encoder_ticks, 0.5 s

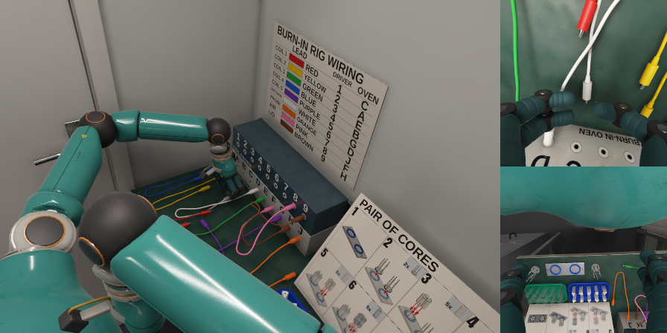R joints 155 56 -55 124 147 -98 26, 197 -63 326, 0 0 -100, 0 100 0, 126, tips 0 -75 146, 12 74 147, -12 74 147. L joints 101 87 -74 89 95 -76 -53, 579 396 47, 14 -2 -99, -17 98 -4, 17, tips 0 18 130, 12 -17 131, -12 -17 130. Torso joints 367. Base. Camera 169 -317 840, 43 63 -64, 85 -52 6
3817,2686,1428,3459,3716,932,2340,126,0,-75,146,12,74,147,-12,74,147,3196,3034,1208,3061,3131,1179,1440,17,0,18,130,12,-17,131,-12,-17,130,367,0,0,2048

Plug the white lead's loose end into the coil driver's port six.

3817,2685,1428,3459,3716,932,2340,126,0,-75,146,12,74,147,-12,74,147,3191,3042,1206,3074,3126,1177,1462,18,0,18,130,12,-17,131,-12,-17,130,367,0,0,2048
